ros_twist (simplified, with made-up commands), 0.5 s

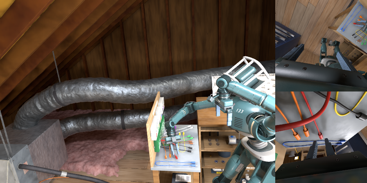R 514 -96 41, -1 58 -82, -100 0 1, 25. L 331 250 448, 0 0 -100, 0 -100 0, 110. Base. Camera 886 1316 1038, -10 -94 -32, -98 14 -11

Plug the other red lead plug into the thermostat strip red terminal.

right_twist: {linear: {x: -0.003, y: 0.000, z: -0.046}, angular: {x: 0.01, y: 0.00, z: 0.01}}
right_gripper: {position: 0.025}
left_twist: {linear: {x: 0.000, y: 0.000, z: 0.000}, angular: {x: 0.00, y: 0.00, z: 0.00}}
left_gripper: {position: 0.110}
cmd_vel: {linear: {x: 0.000, y: 0.000}, angular: {z: 0.000}}
